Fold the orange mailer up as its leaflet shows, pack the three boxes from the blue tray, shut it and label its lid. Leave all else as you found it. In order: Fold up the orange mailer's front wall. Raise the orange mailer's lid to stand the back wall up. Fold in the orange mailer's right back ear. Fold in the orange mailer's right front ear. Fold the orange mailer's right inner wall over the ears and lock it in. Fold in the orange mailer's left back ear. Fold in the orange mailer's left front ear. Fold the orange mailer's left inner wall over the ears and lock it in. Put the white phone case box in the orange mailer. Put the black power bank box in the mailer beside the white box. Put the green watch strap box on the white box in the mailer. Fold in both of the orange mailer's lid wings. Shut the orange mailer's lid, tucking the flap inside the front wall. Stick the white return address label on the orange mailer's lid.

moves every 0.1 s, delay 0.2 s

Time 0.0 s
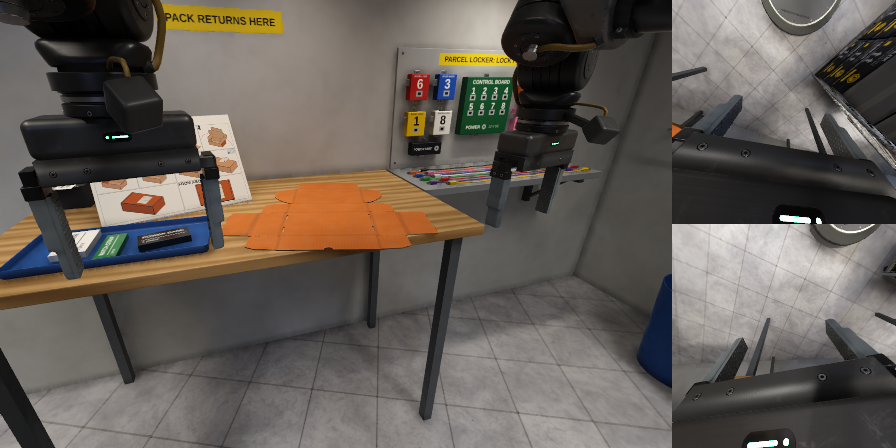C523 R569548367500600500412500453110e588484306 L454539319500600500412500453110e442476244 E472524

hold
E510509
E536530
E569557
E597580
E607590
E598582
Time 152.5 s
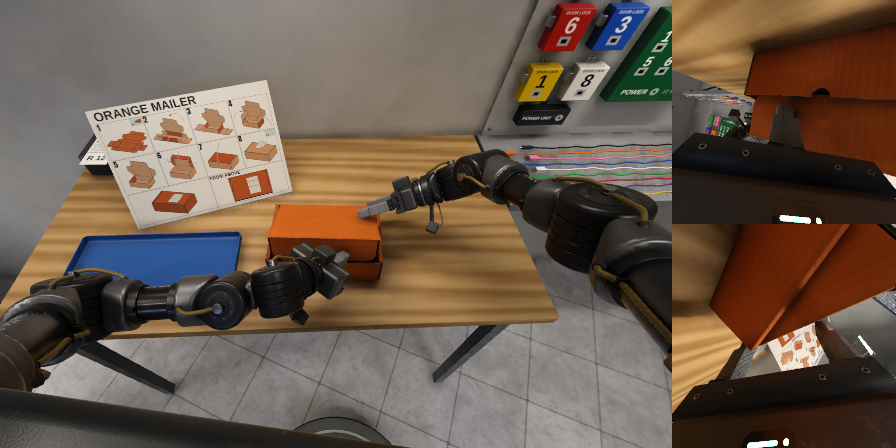C552 R515650377411546502469443424083e584586315 L503649342550559564421500562000e398619300 E507553

R500503499500500499500 L500500502
hold
hold
R502507499507497499497 L499498495e499499501
R504511498513494499493 L497495489e498500498
R503514496515493498500 L494489486500500500500e495501495
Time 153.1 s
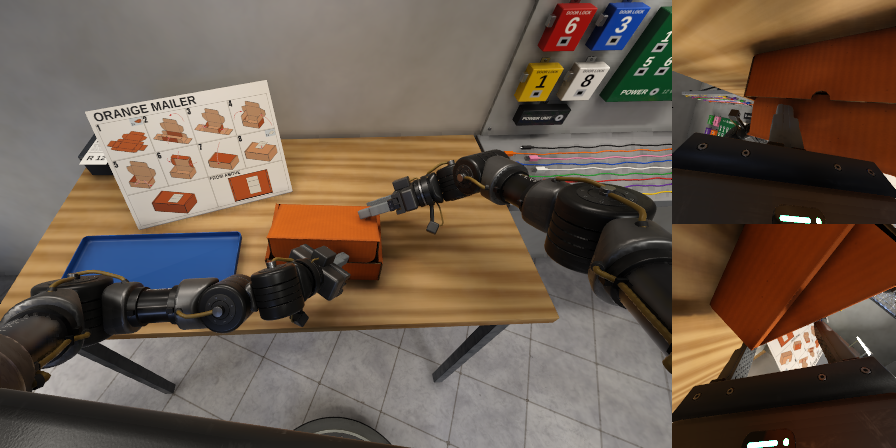C552 R515650377411547501469444423078e584585315 L503649342550559564421500562000e398619300 E507553

R500510498515493498496 L491487484
R498508498514493499500 L489486485
R499506498512494499500 L488487488501500501510
R501499499508496499500 L484489498505501505507
R505491500504499498486 L480492508508503511509
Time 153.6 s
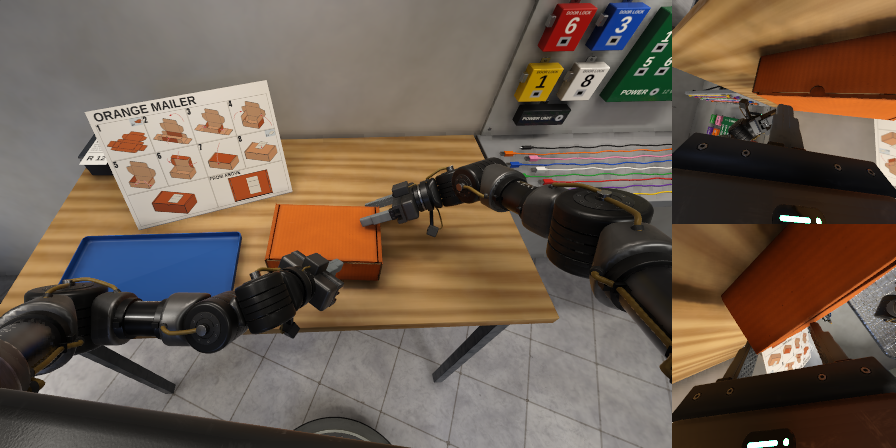C552 R515654376412547502480466408070e584587314 L498643334550559563421500562000e395621295 E507553

R508484499504499495500 L477493513510504514500
R510481496505499492485 L476493514511503514511
R511481493506498491500 L475494513512503514500
R511482491506498490485 L474494512512503515505e514520471
R511483491506498490500 L474494514511503515500e509513480
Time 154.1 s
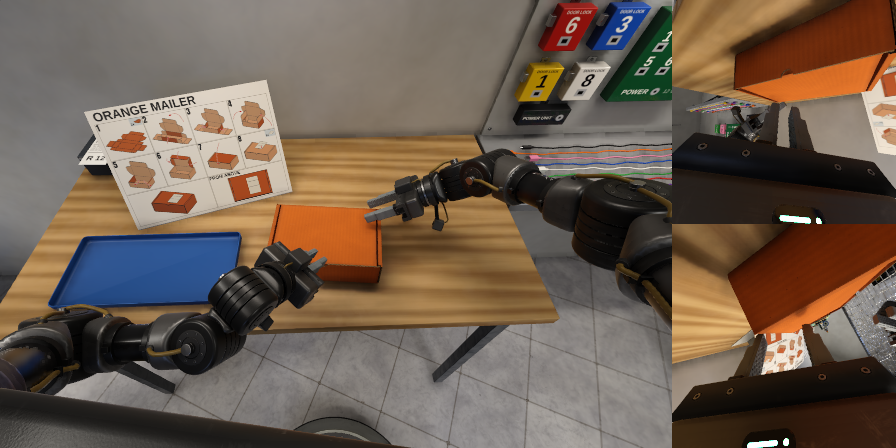C552 R519647374417555504480478404042e596578314 L486638338541558571429472564015e397629282 E507553

R510483493506498490486 L474495515511503515505e503508484
R510484494506497490500e515472498 L475494515511503514500
R510483493506497490485 L475493513511503514505
R511482492506498490500 L475493513511503514500
R510484492506498491500 L478493511510503513500
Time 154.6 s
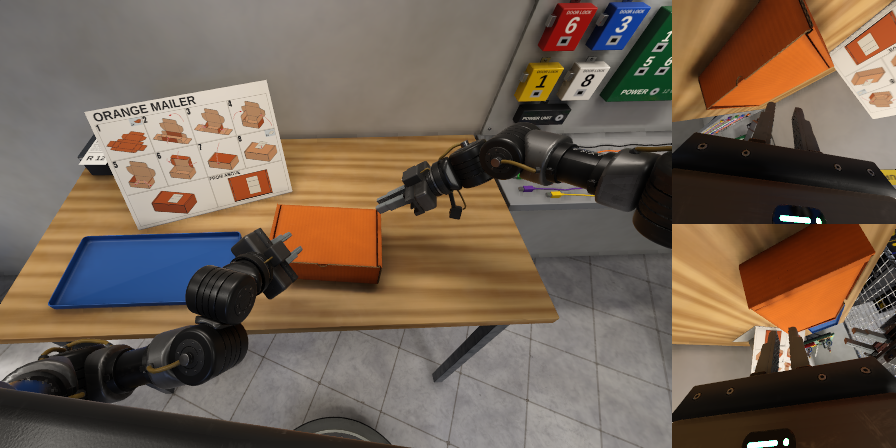C552 R524639370427568508481492402008e605565313 L474635344532553579443445560030e396631275 E507553

R506490496504499494500 L487495507507502508500
R502496499501499498500 L495499503
hold
hold
B501500500
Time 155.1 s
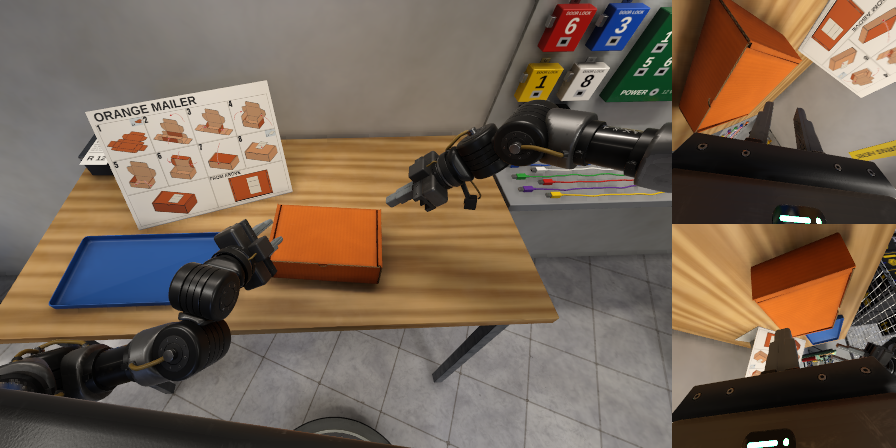C552 R527633368435575512483500401000e609559312 L466633348527548584454430555030e391629275 E507553

R500500499 B508500504
B520500510
B535501517
B547501523
B554501525
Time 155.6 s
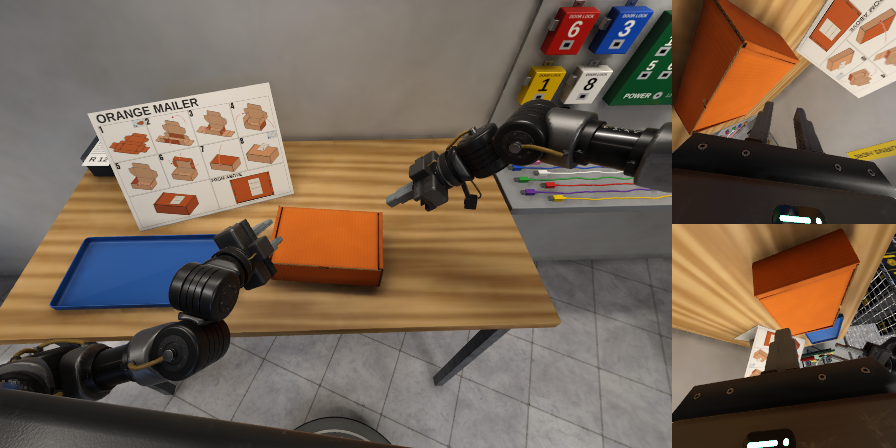C552 R527633369434575512483501401000e608559318 L466632349527547584454430554030e391629279 E507553

R499502503 L499501503 B558501527
B558502528
B553501526
B545501521
B534501516
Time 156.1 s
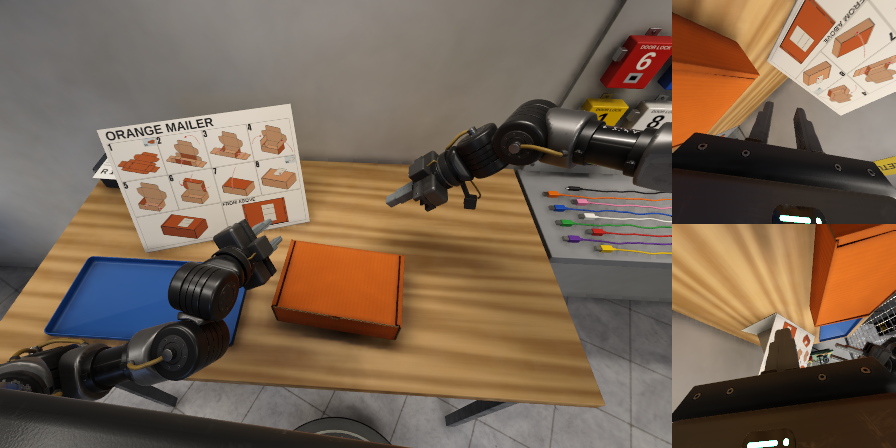C552 R527634368434575511483500401000e608559312 L466633348527548584454430555030e391629274 E507553

R501499498 L501499497 B519500510
R501497496
hold
hold
hold
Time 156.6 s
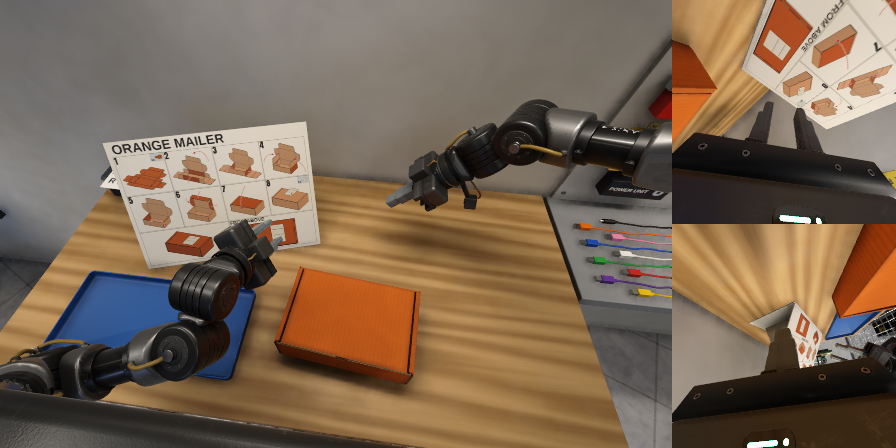C552 R527634368434575511484500401000e608559311 L466633348527548583454430555030e391629274 E507553

hold
L500501503
hold
hold
hold
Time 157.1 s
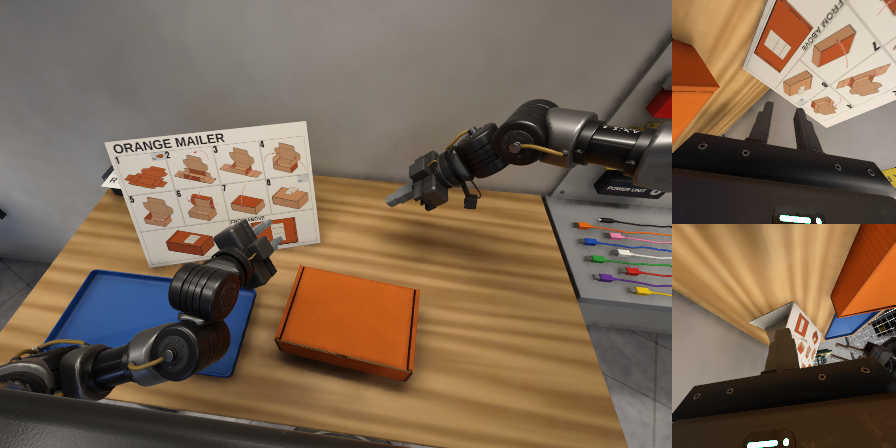C552 R527634368434575511483500401000e608559312 L466633348527548584454430555030e391629274 E507553

hold
R502500493500501500500 L478502502502501503500
R504500483500502500500 L457504503505502506500
R504499478500502500500 L447504502506502507500
R503498478500502500500 L447503501505502507500
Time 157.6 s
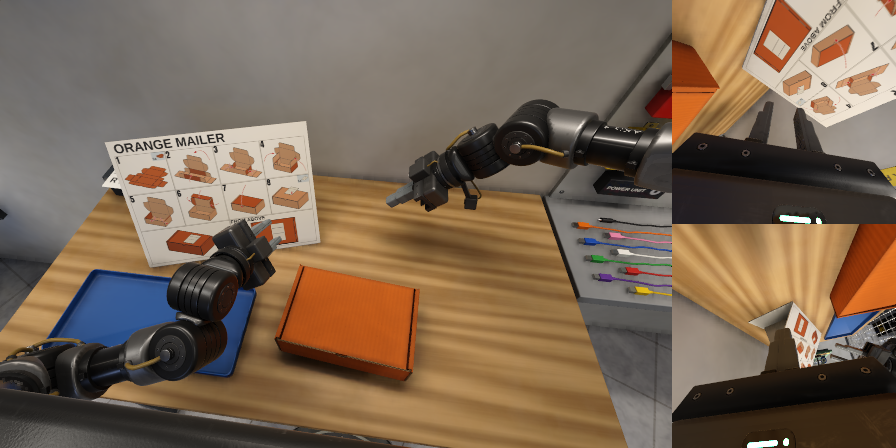C552 R528634366434575512482500402000e611559310 L460633348526547585457427553030e377619275 E507553

R505500479 L448503503505502507500
R506501480500502500500 L449504504505502507500
R506501480 L449504504505502508500e468453488
R505500479500502500500 L447504503506502508500e473456488
R504499479500502500500 L447504503506502507500
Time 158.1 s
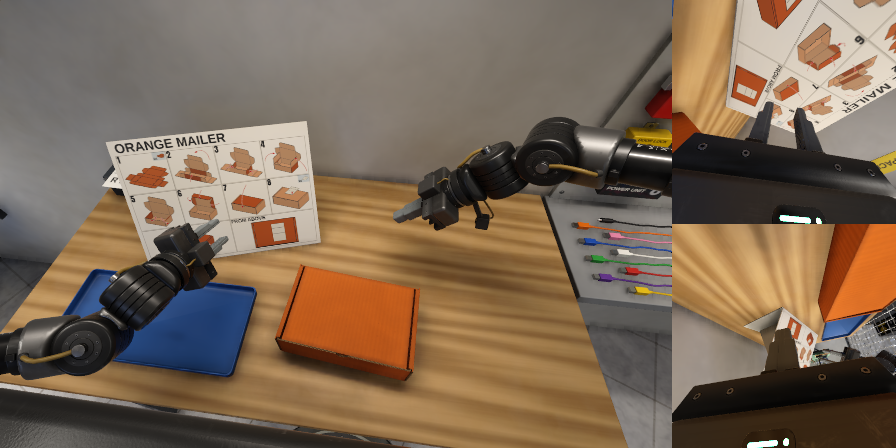C552 R530633355435575515478501402000e620560304 L432636350524541588469417547030e353593270 E507553

R504499479499502501500 L447505502506502507500
R504499480500502501500 L449504503505502508500
R505500480500502500500e511499490 L449504504505502508500
R505500480e511498490 L449503504506502507500
R505500480500501500500e511498490 L448503503506501507500
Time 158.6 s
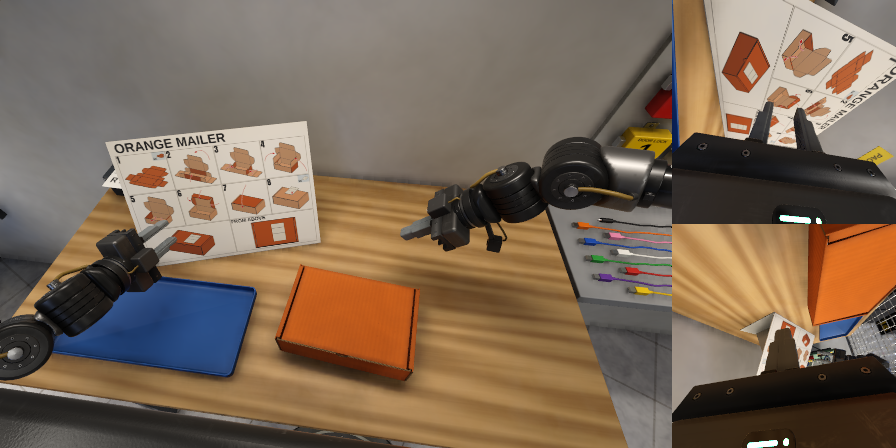C552 R533633344435574517475500403000e628561298 L404638352522535591483410539030e345575264 E507553

R505501479500502500500 L449505503505501507500
R505499480500502500500 L450504505505502507500
R505499479499502500500 L449504510505502507500
R505500479499502500500 L451504515505501507500
R504500480500502500500 L456505523504500505500
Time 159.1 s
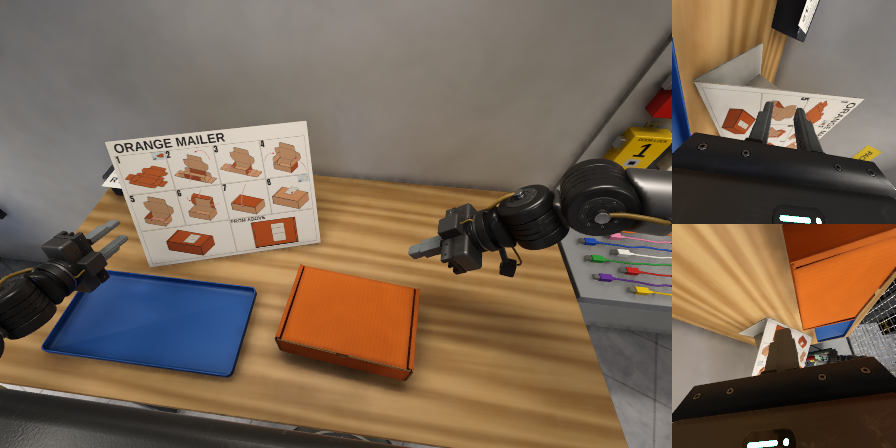C552 R536633333436574519471501404000e633561293 L377640354521528593496405530030e343568261 E507553

R504500480500502500500 L462506531503500504500
R505500480500502500500 L469505540502500503500
R506500480500502500500 L475505545
R505500480500502501500 L481505546
R505500479 L485505544
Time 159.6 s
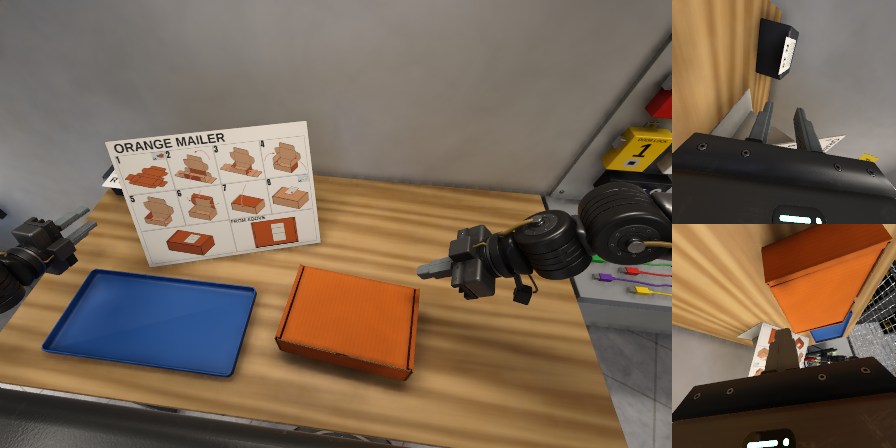C552 R538633322437575522468500405000e639562286 L356642370521524595504403524030e347578267 E507553

R505500479500502500500 L492504533
R505500481 L499502520
R503500488499501500500
R501500495
R500500499500500500500 L501500500
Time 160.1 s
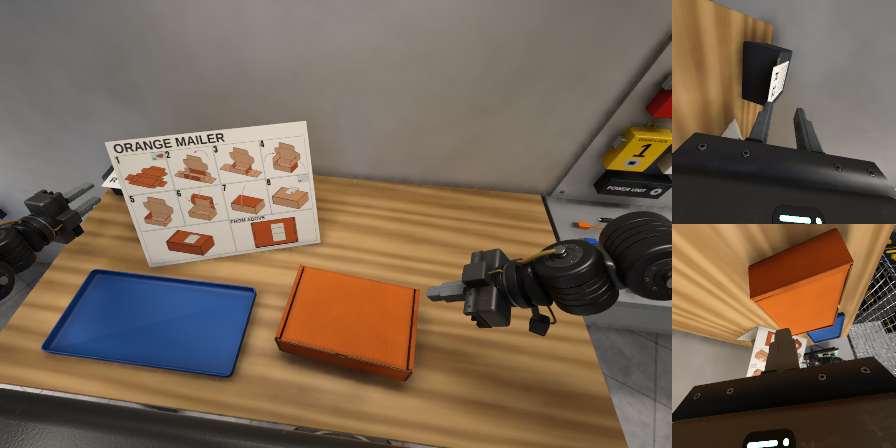C552 R541633312437574524465500407000e643563280 L351645387521524595504403524030e352586275 E507553

hold
hold
L501516512500500500495
L501530524500499500494
L503527527
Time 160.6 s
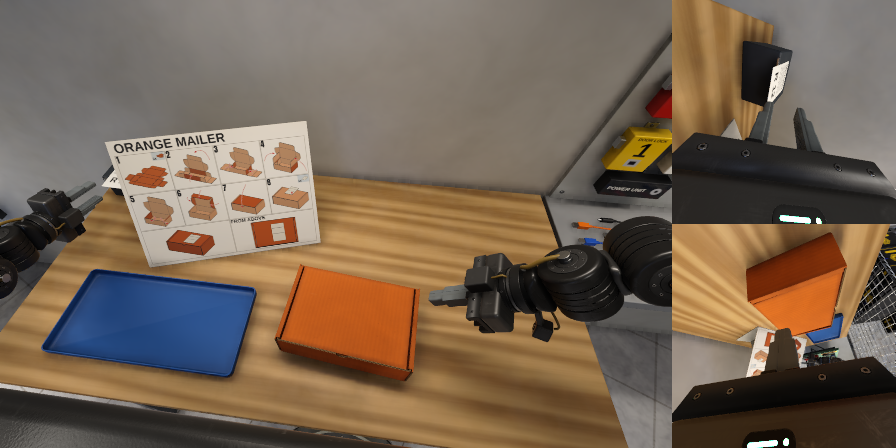C552 R541633311437574524464500407000e643564280 L351645388520524595504403524030e354589277 E507553

L503512523
L504504519
L504501516
L502500510
hold
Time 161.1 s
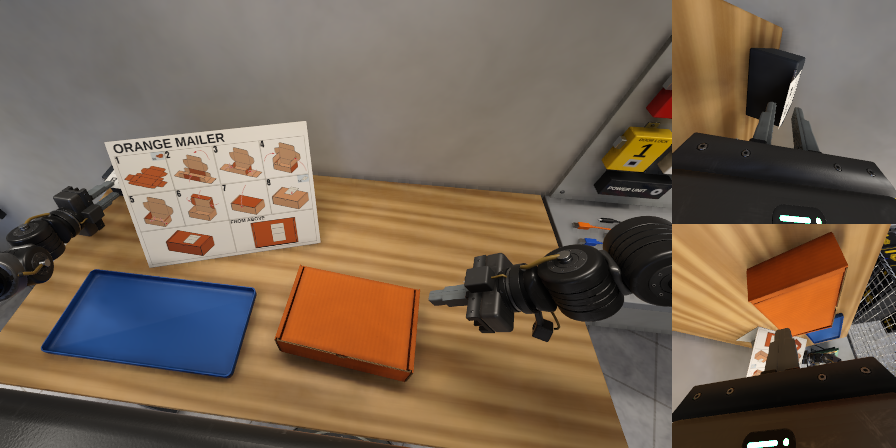C552 R541633311437574524464500407000e643564280 L353654400520524595504403524024e366599289 E507553

hold
L500500499500500500476
hold
hold
hold
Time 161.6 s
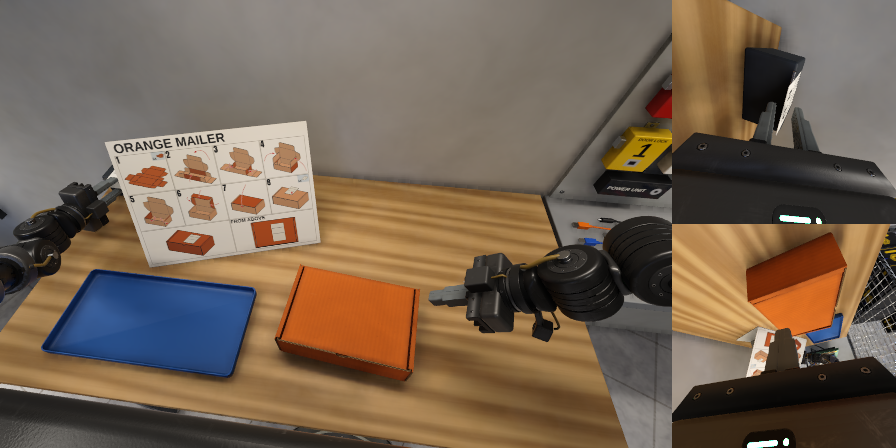C552 R541633311437574524464500407000e643564280 L353654402520524595504403524021e367599290 E507553

hold
hold
hold
L500505500
hold
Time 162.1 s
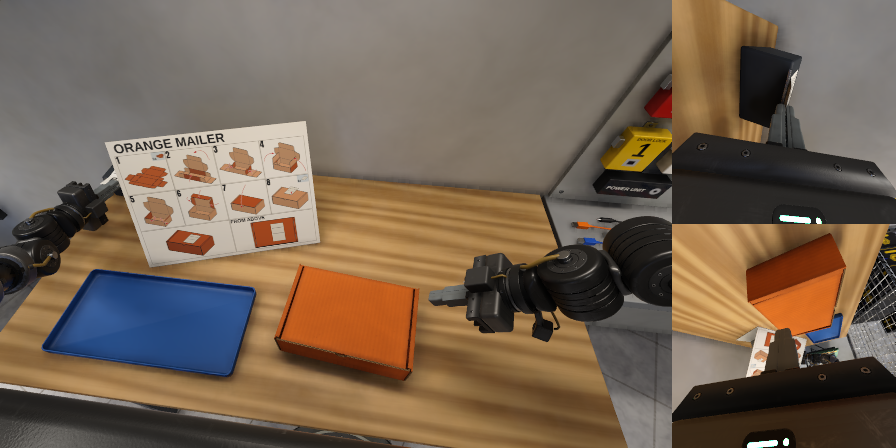C552 R541633311437574524464500407000e642564280 L353653402520523595504403523000e367600290 E507553

hold
L499503495
L497500490
L496494482
L495486475e473476478
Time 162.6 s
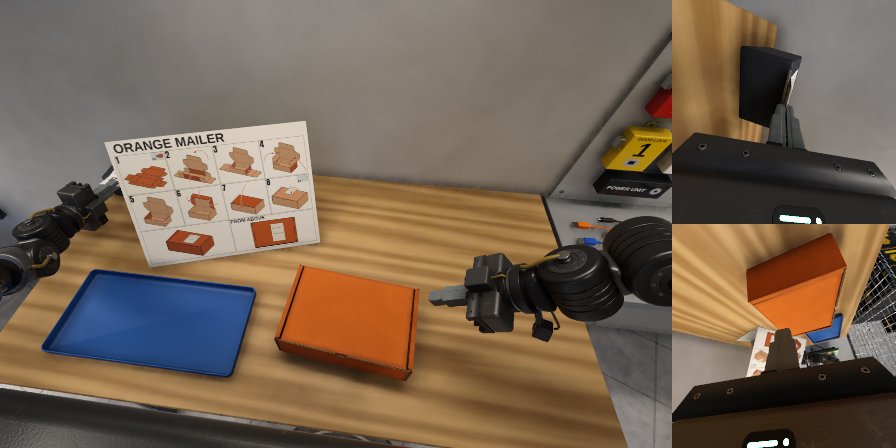C552 R541633311437574524464500407000e643564279 L353653401519523595503403523000e366599288 E507553

L495476474
L495474475
L495474477
L496475479
R500500500 L498482486
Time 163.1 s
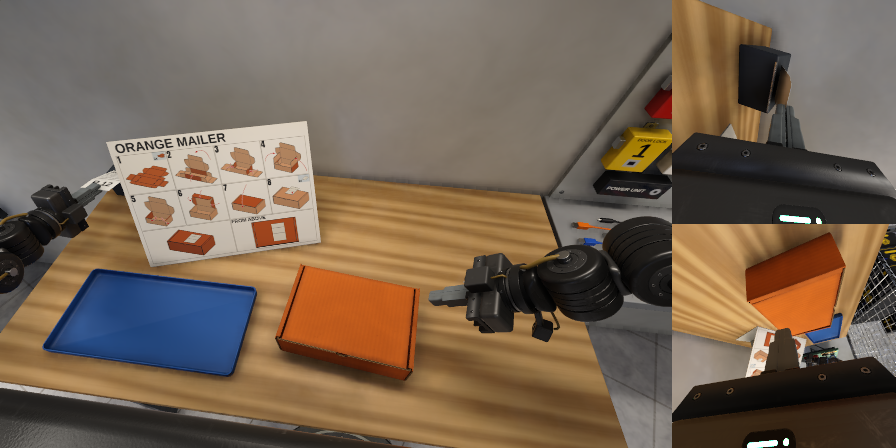C552 R541633311437574524464500407000e643564280 L350641387519525595504403524000e351584276 E507553

hold
hold
L500501501
hold
hold
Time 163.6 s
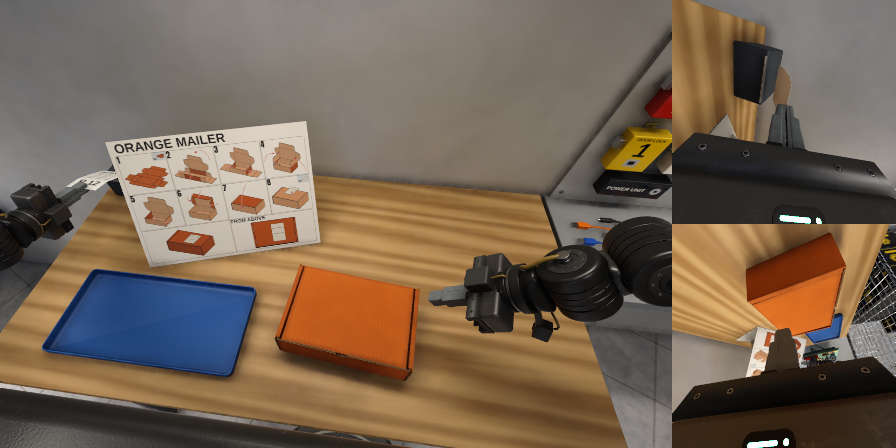C552 R541633311437574524464500407000e643564280 L349638385520524595504403524000e348579272 E507553

L502498477500502500500
L504496454500504500500
L504494443500505500500
L505494443501505500500
L506495444501505500500
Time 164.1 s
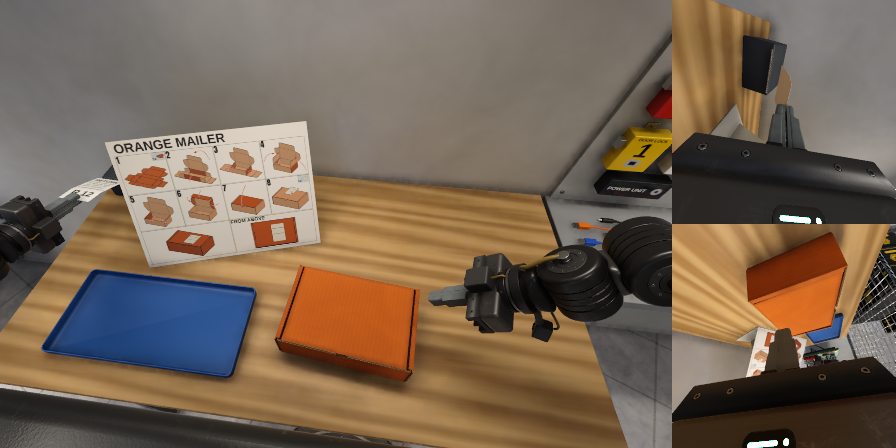C552 R541633311437574524464500407000e643564280 L351637369524525594505403524000e344571265 E507553

L507496445500505500500
L511496446500505500500
L517496448501505500500
L528496454501505500500
L539497463501504500500
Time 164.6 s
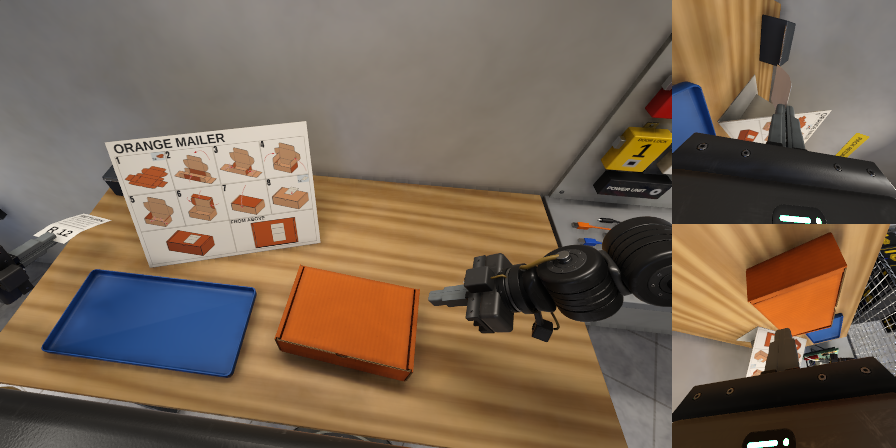C552 R541633311437574524464500407000e643564280 L356634340531525592507403524000e341559258 E507553

L548499477501503499500
L554501490500502499500
L557501499500502500500
L555501503
L555501504
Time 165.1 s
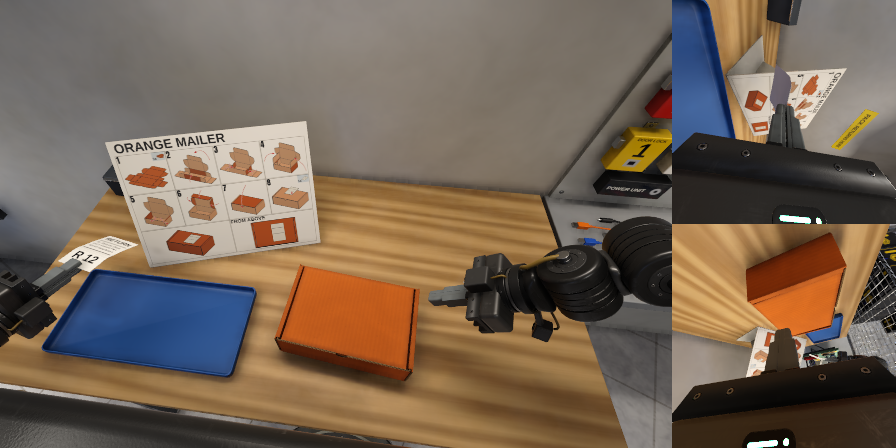C552 R541633311437574524464500407000e643564280 L381634330535524591507403523000e341560257 E507553

L556501504
L556501504
L555501505e510537508
L555502505
L555501505
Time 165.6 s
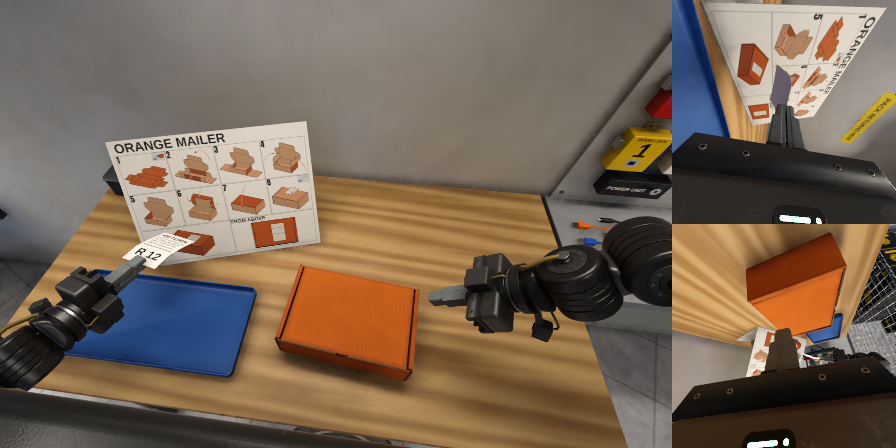C552 R541633311438574524464500407000e643564280 L414635333535524590508403522000e344575259 E507553

L554501503
L555501501
L555501497
L554501493
L554500488501499499500e546556496
